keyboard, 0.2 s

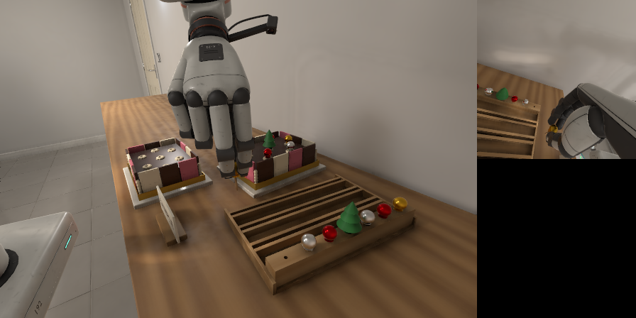R -17 159 345, 1 100 -1, 7 -1 -100, 14, tips 22 47 176, 34 81 177, 9 82 178, -14 59 81, -31 59 73. Camera 1121, -3 41 91, 100 6 0

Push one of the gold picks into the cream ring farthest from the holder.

> a30 f1 w38 e6 x13
